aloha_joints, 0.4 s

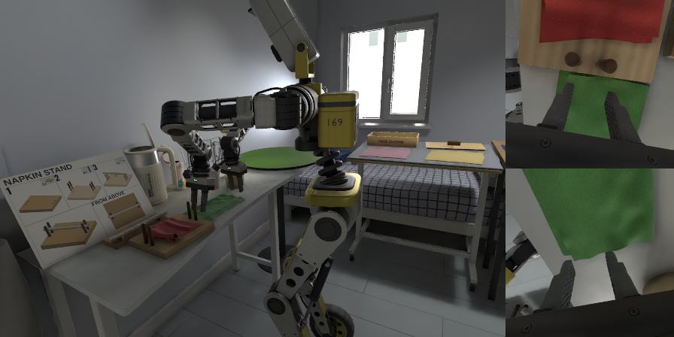R joints 87 23 -117 103 -100 71 8, 376 -95 802, -1 -13 -99, 97 -25 2, 40. L joints 91 21 -123 96 81 -71 -27, 426 135 803, 5 24 -97, 97 -25 -1, 40. Torso joints 411. Base. Camera -188 1001 1240, 39 -88 -28, -92 -38 -7
[1.592, 0.367, -2.146, 1.671, 1.411, -1.233, -0.464, 0.36, 1.519, 0.394, -2.043, 1.804, -1.750, 1.240, 0.145, 0.36, 0.411, 0.000, 0.000, 0.000]

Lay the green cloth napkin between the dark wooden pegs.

[1.673, 0.379, -2.052, 1.630, 1.568, -1.244, -1.124, 0.36, 1.610, 0.378, -1.981, 2.010, -1.864, 1.309, 0.832, 0.36, 0.411, 0.000, 0.000, 0.000]
